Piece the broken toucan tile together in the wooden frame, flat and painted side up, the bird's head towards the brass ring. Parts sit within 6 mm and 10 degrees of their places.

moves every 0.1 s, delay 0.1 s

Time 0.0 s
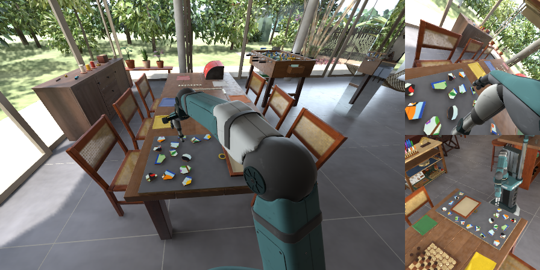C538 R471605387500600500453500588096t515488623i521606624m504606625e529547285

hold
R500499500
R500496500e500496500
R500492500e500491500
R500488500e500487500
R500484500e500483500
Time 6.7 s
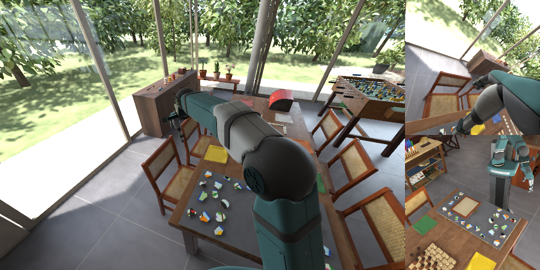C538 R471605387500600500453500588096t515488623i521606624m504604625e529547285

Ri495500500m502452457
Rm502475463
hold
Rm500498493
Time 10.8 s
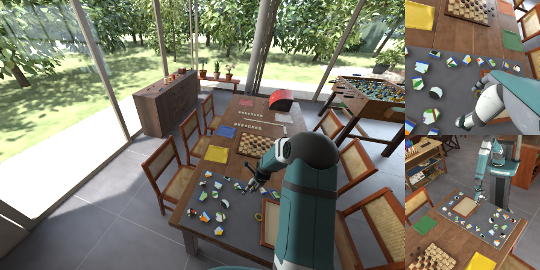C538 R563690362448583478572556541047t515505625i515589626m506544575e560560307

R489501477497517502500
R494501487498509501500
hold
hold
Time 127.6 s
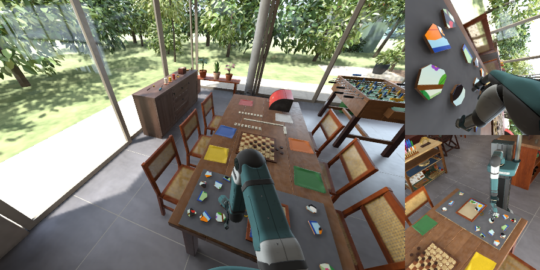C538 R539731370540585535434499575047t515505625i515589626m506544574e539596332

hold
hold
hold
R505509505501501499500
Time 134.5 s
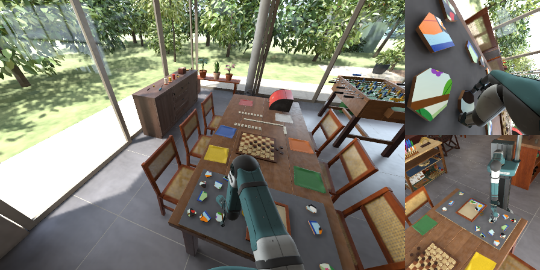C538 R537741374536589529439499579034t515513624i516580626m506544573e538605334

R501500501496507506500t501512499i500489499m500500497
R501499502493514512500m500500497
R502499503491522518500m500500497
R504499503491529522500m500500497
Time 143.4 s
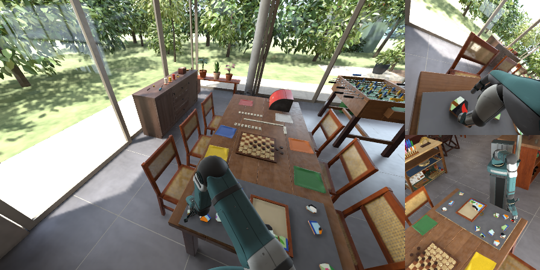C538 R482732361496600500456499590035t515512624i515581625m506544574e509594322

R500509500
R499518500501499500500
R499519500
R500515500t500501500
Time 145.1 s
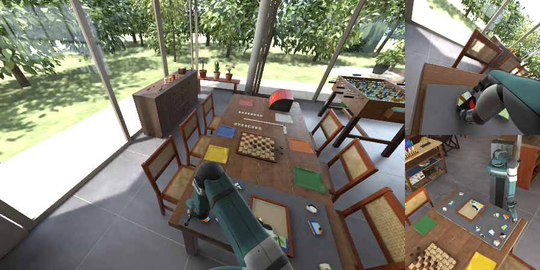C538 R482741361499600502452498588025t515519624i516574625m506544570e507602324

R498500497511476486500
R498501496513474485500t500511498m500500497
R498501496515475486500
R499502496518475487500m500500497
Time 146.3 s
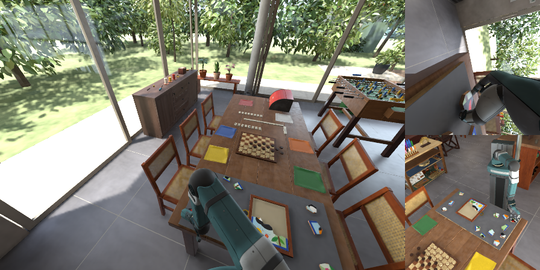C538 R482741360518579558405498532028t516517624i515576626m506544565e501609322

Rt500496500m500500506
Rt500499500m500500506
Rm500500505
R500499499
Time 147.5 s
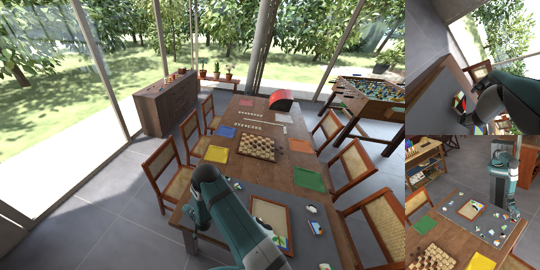C538 R483736360511591541419485556037t515511624i515583626m506543574e504603322

R508498502482534530500
R509497502482534530500
R509495502483533529500
R509494501485531528500
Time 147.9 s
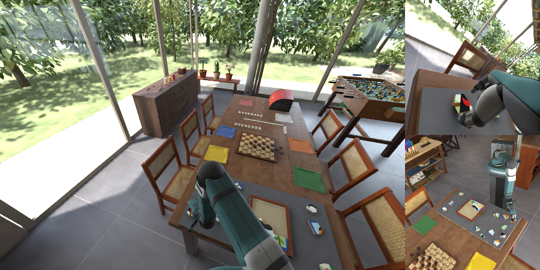C538 R485735360483597515464480591037t515511624i515583626m506543574e509602325

R509495500486528525500
R507496499489522520500
R505497500493515514500
R503499500496508507500
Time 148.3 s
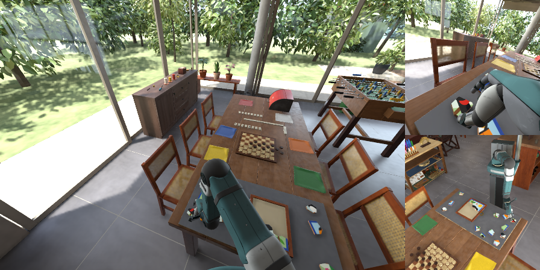C538 R487733359454588509508494599037t515511624i515583626m506543574e512602326

hold
hold
hold
R494509502501500502500
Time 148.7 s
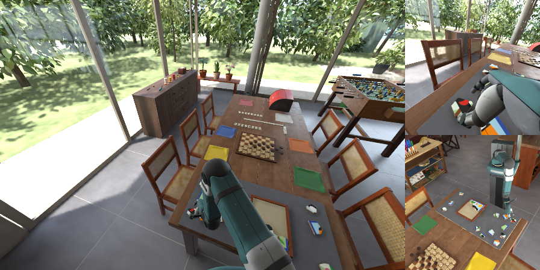C538 R487733359449586509516499599037t515511624i515583626m506543574e512602326

R489518503501500503500
R491519502500500502500
R496515501500500501500t500501500
R500510500t500505500i500496500m500500499
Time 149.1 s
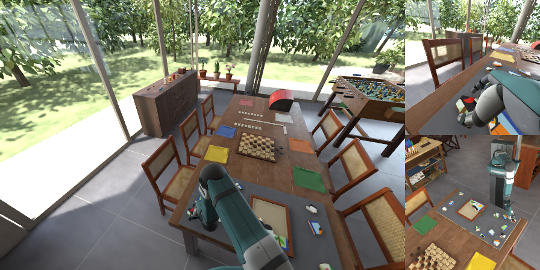C538 R484739360447584510516499599037t515511624i515583626m506543574e511608327

R501507500m500501500
Rt500505500i500495500
R500501500t500504500i500495500m500500501
Ri500495500
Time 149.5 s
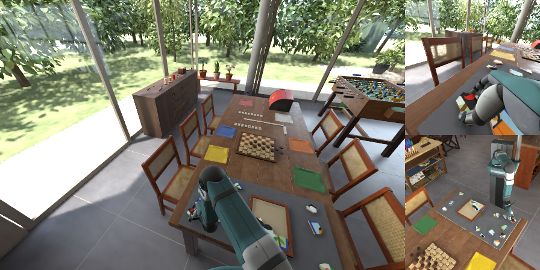C538 R484741360447584510516498599030t515516624i515578626m506544574e510611327

Rt500499500i500499500
Rt500504499i500496499m500500499
Rt500508499i501492499m500500497
Rt500511499i501490499
R500500501500499499500t500510499i501491499m500500497
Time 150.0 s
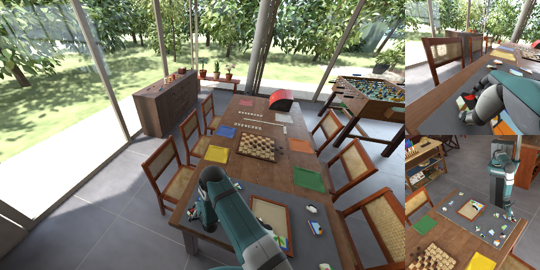C538 R484741360447584510516498599029t516516624i515576625m506544573e510611327

R499499501499495494500t500512498i501489498m500500497
R498499502499489487500m500500497
R497499502500482481500m500500497
R496498501501477477500t500511499m500500497
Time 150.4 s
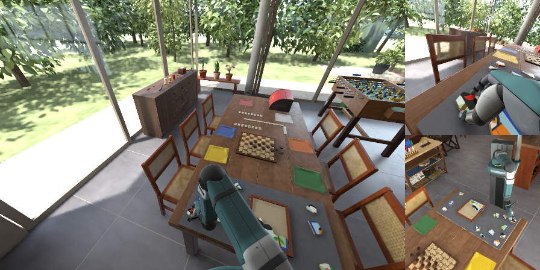C538 R484741360454589505508498600027t516517624i515575625m506544569e510609327

R496498501502474477500
R496499500504473478500m500500497
R496500499507472479500
R496500498509471481500t499511498m500500497
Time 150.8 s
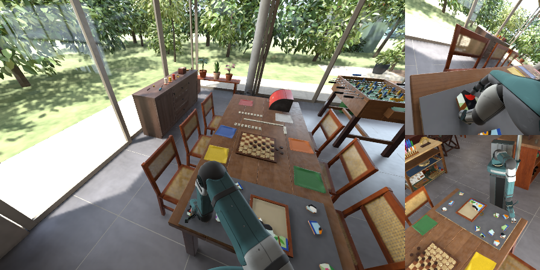C538 R483741361485599498471498596027t517518624i515575625m506544566e509603325

R497500498510472482500
R497500497512472483500
R497501496514472484500t499511498m500501499
R498502495517472484500
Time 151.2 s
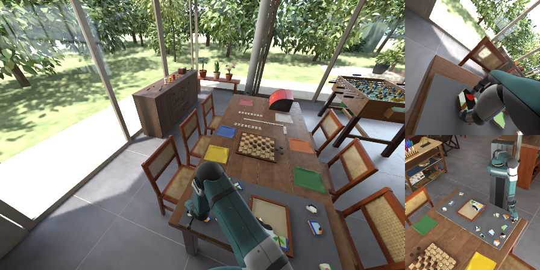C538 R483741360510599512434498575027t516518624i515575625m506544563e506602323

R499502495520473485500
R500502495522475487500
R500503496521479489500
R501501497517485492500
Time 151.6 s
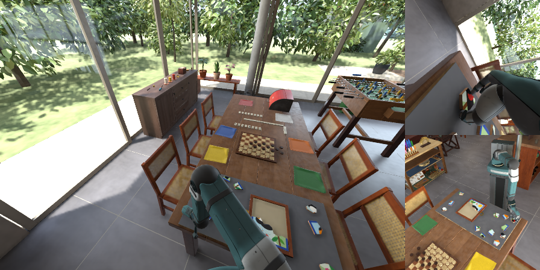C538 R483741360520587545410498544027t515518624i515575625m506545562e503606322

R501491499503498499500
R502480501490508504500
R509473500490510504500
R519473497495507501500
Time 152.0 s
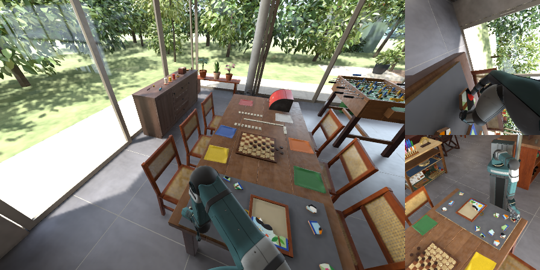C538 R483738359519583552407499537027t515518624i515575625m506545562e503604321

R533483494498507499500
R544493492498508499500
R550498491499509498500
R551499491499510498500
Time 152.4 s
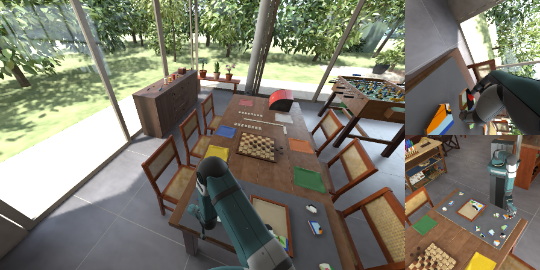C538 R496730357524586545412500547027t515518624i515575625m506545562e510595323

R552500490498510498500
R552501491498511498500
R552501491498512498500
R552500491498512499500
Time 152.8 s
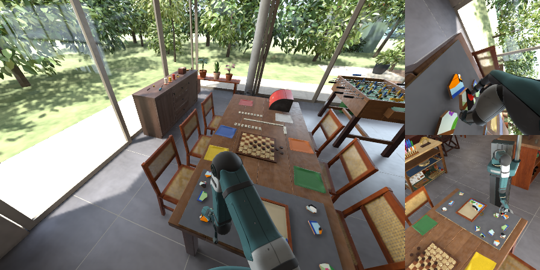C538 R517730352532586539420503560027t515518624i515575625m506545562e522594327

R552500491499513499500
R552500491499513499500
R553500490498514498500
R552499491498514499500
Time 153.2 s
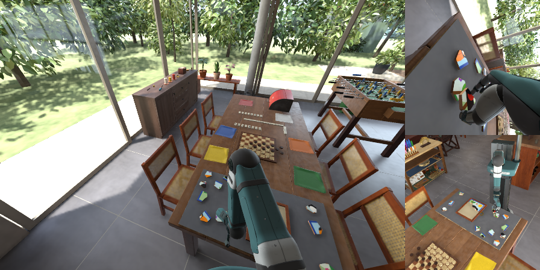C538 R538730348540587530432506573027t515518624i515575625m506545562e537595331

R552499491498515499500
R553500491498515499500
R553500491498515499500
R553500491497515499500
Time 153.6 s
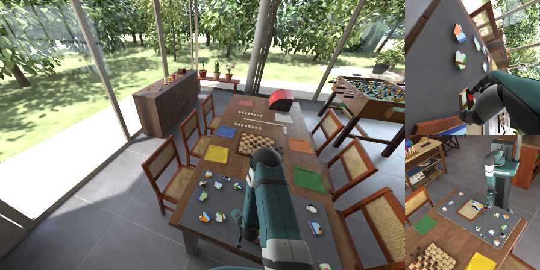C538 R560730344546587518449509586027t515518624i515575625m506545562e555594331

R553500491497515499500
R553499491498515499500
R553499490498515500500
R549499490498514500500
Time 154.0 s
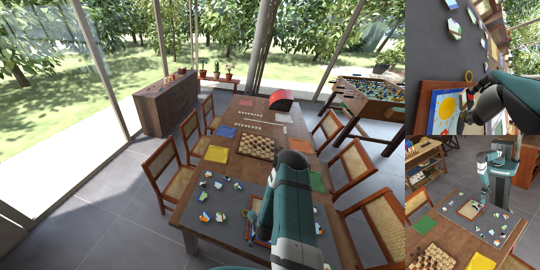C538 R581730340549587505469512594027t515518624i515575625m506545562e573592327

R532500493
R513500497500503499500
hold
hold
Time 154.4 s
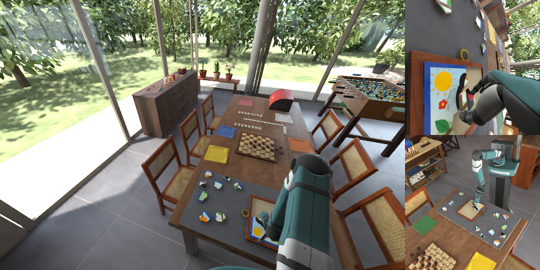C538 R594730337549587497482514597027t515518624i515575625m506545562e582591322

hold
hold
hold
Rt502511499
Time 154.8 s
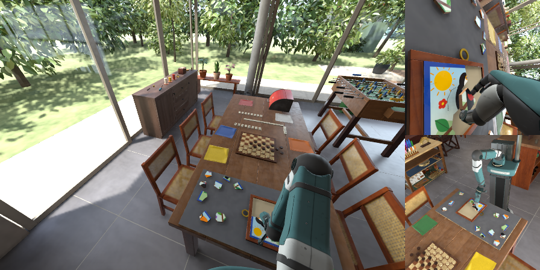C538 R595730337549587497482514597027t515518624i515575625m506545562e583591322

R500500499
hold
hold
hold
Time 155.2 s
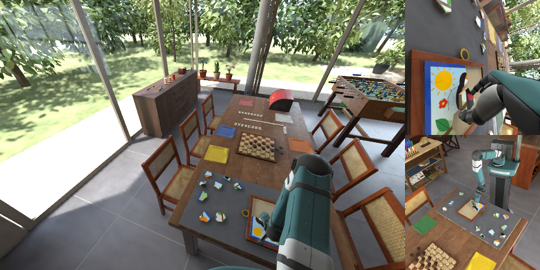C538 R595730337549587497482514597027t516518624i515575625m506545562e583591322

R518500497499505500500
R534501494498509500500
R535507494498509501500
R525512495499506500500
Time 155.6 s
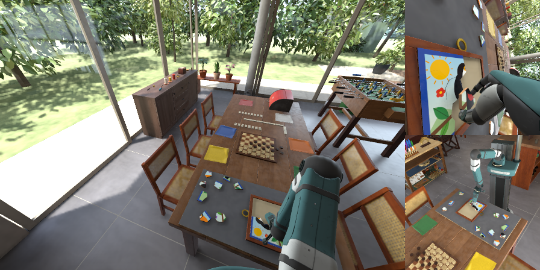C538 R603731335548587492490515598027t516518624i515575625m506545562e587591319

R513509497t500511498
R505503499500501500500
hold
hold
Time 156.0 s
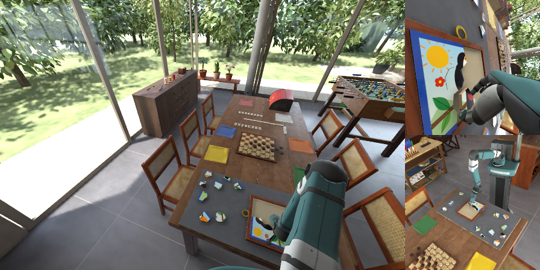C538 R608734334548587489494516599027t516518624i515575625m506545562e592594318

R500502500500497497500
R500505500500495495500
R500508500500496496500
R500508500t500508499i501491499
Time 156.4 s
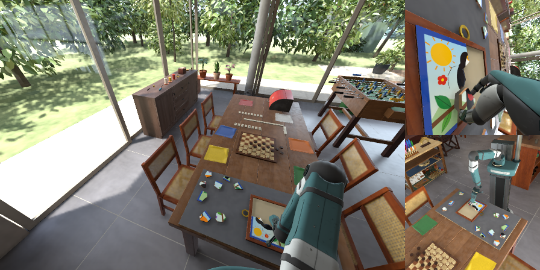C538 R609735334552585491490516598027t516518624i515575625m506545562e593596318

R500507500t500503500i500497500
R500504501t500499500i500501500
Rt500497500i500503500
Rt500495500i500505500
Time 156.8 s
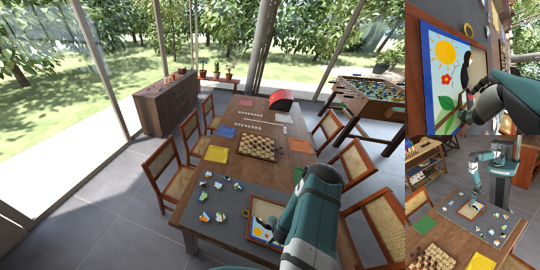C538 R609738334552585492489516598030t516516624i515577626m506545562e593599319

Rt500495500i500505500m500499505
R502499500t499497500i500503500m500499506
R511499501499501500500m500500507
R519499502497502500500m500500506
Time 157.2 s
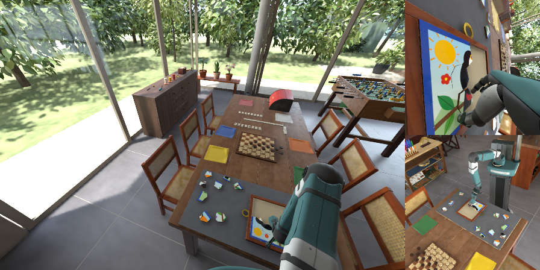C538 R609738334552585491490516598036t516512624i515582626m506544568e593599319

R518499499497501500500m500500505
R511498497497500499500
R502499495498499500500m500500502
R498500495
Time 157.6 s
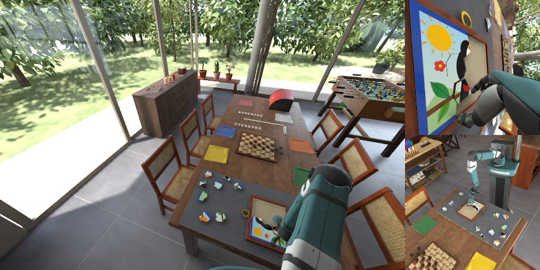C538 R615737334553584487491520597036t515512624i515582626m506544573e596597316

R496500495
R497500496
R498500498
hold
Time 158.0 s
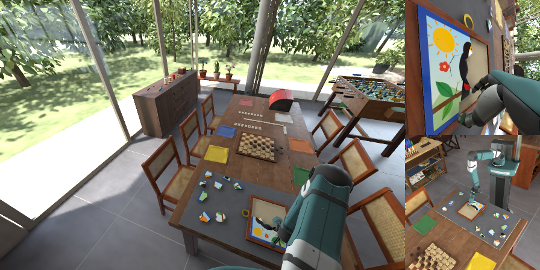C538 R614737332553584487490521597037t515512624i515583625m506544574e596597316

hold
R501491501i500498500
R501483504t500505500i500499500
R494482512503503503500t500504500i500497500
R485488523507506506500t500508499i500493499m500500497
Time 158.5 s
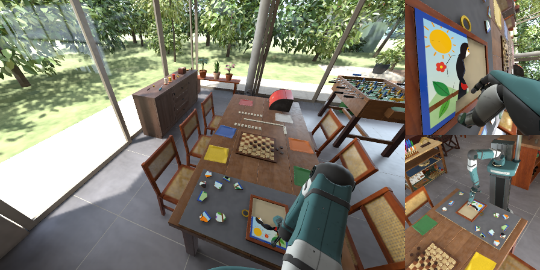C538 R614734333553584487490521597035t515513624i515582625m506544574e595593315

R475494537512509510500t500500499i500499500m500500501
R468497548515512514500t500504500i500495500m500499500
R463498552516514517500t500498500i500500501m500500501
R462499553515514518500t500503500i500495500
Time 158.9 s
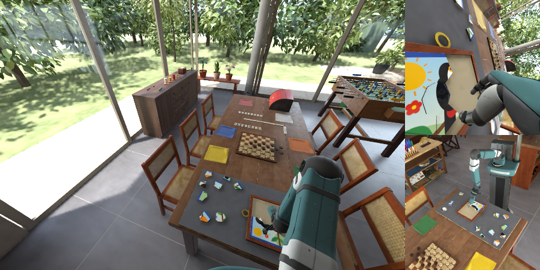C538 R604730347539592495501505600029t515517624i515578625m506543574e586591320

R462500553515514519500t500499500i500501500
R462500552515514520500
R462499553515514521500i500502500
R462500553514514522500
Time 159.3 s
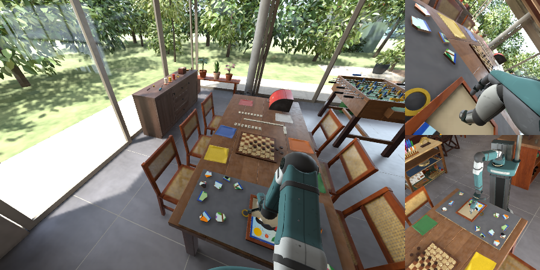C538 R588731369513599510523487596028t515518624i515576626m506544574e575594327

R462500552513515523500
R462501551512515525500
R463501552511514525500
R463502551511514525500
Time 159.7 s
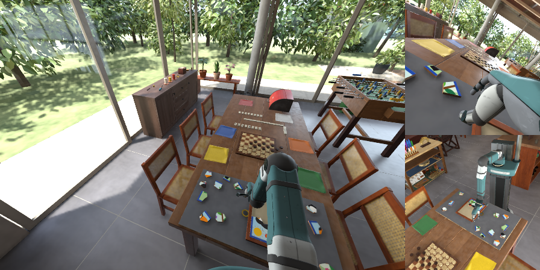C538 R571731392484595528548483586028t515517624i515577626m506544574e565601332

R465502548510513525500
R468503544509512523500
R476505534506509518500
R483507523504506513500
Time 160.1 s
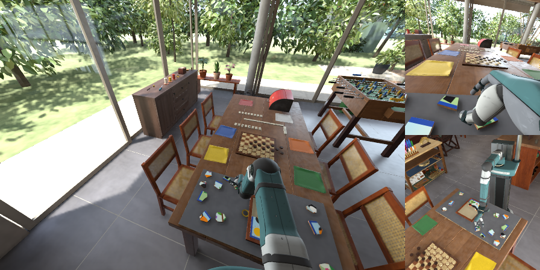C538 R556731413460579545568493573028t515517624i515577626m506544574e556611335

R492505512503503507500
hold
hold
R501500499500500500500
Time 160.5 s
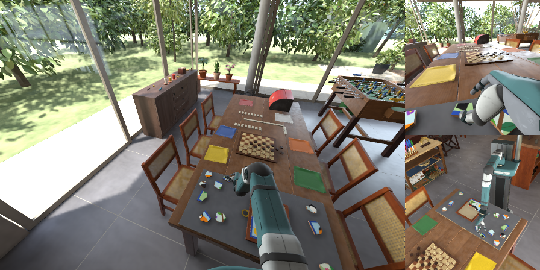C538 R551733420453572551573499569028t515517624i515577626m506544574e554617336

R500502501
R495510507499499500500
R490517511499498499500
R493518508
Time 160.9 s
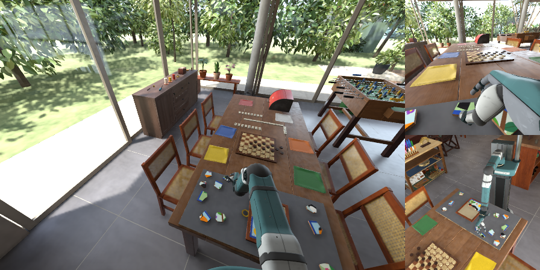C538 R549735422453572550572499570028t515517624i515577626m506544574e553619336

R498515503i500499500
R500511500500500500500t500504500i500495499
R500507500i500495500
Rt500504500i500495500
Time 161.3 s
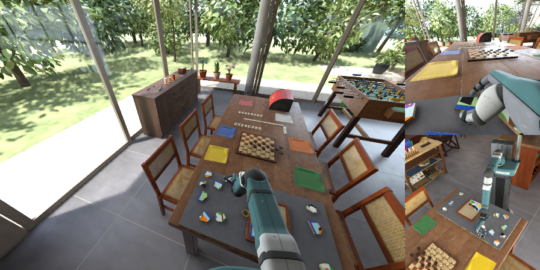C538 R548741423452573549571499570025t515519624i515574625m506544574e552626336

Rt500504500i500496500
Ri500495500
Rt500503500i500495500
Rt500501500i500499500
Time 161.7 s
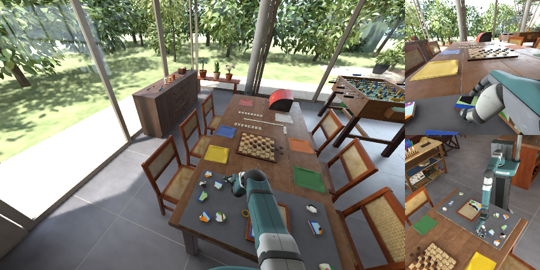C538 R548742423452573549571499570020t515522624i515570626m506544574e552627336

Rt500505499i500496499m500500499
Rt500507499i501494499m500500497
R500500500499499499500t500509498i501492498
R500499501495495494500t500508499m500500497
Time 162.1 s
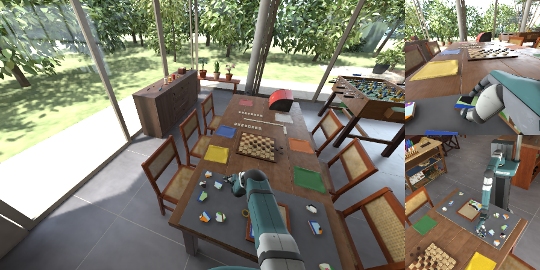C538 R548742423452573549571499570019t515523624i515569625m506544572e552627336

R499498503489489487500m500500497
R498498504485482480500t500508499m500500497
R497498504484477477500i501492498m500500497
R497498504486473476500t498509498i501491498m500500497
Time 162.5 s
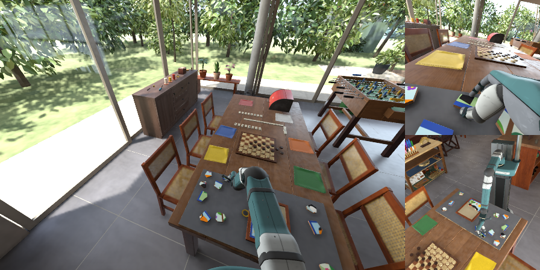C538 R548741424463588528556497583018t517524624i515569625m506544568e552624337

R497498503489471475500m500500497
R496499502492470476500t497509498m500500497
R496499501495470477500
R496500501498470477500t499509498i501490498m500501498
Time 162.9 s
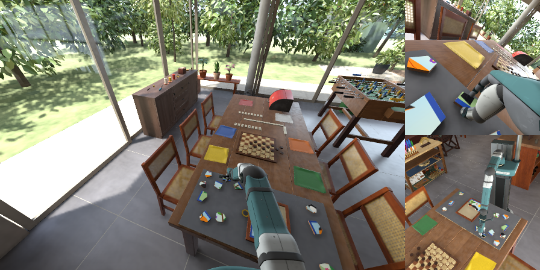C538 R547741424491599504516498599017t516524624i515568625m507544564e550622337

R496500500501469477500
R495501499504469476500
R495501497506470476500t500509498
R496502496509471476500
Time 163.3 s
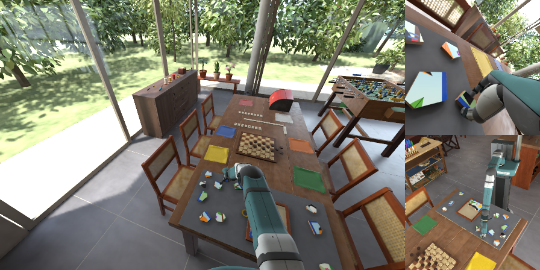C538 R547741424522597510470498595018t515524624i515569625m506545563e548622337

R497502496512473475500
R498503496514477478500
R498503497513483482500t500507499i501492499
R499501498508491489500t500502500i500497500
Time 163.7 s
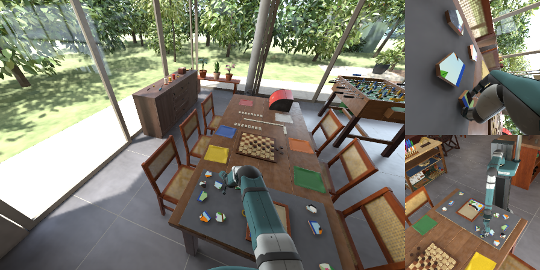C538 R546741424545581538437498578017t515525624i515569625m506545563e545622337

Rt500499500i500501500
Rt500497500i500503500
R500500500500500500500t500495500i500505500
R500500500t500494500i500506500m500499505
